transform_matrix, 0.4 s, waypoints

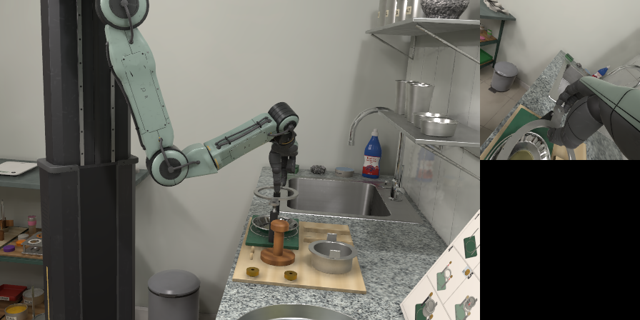R 146 501 1056, 0 7 -100, -64 76 5, 50, tips 21 24 149, 30 96 150, 7 90 150, -14 52 67. Base. Camera 1224 -584 1466, -74 63 -22, 64 77 5
matrix: -0.765 -0.644 -0.003 0.146 -0.642 0.764 0.067 0.501 -0.041 0.053 -0.998 1.056; gripper: 0.050; thumb: 0.021 0.024 0.149; index: 0.030 0.096 0.150; middle: 0.007 0.090 0.150; ring: -0.014 0.052 0.067
base: 0.000 0.000 0.000

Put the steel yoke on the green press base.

matrix: -0.764 -0.645 0.001 0.147 -0.644 0.762 0.065 0.501 -0.043 0.049 -0.998 1.046; gripper: 0.035; thumb: 0.022 0.052 0.141; index: 0.028 0.083 0.148; middle: 0.008 0.076 0.146
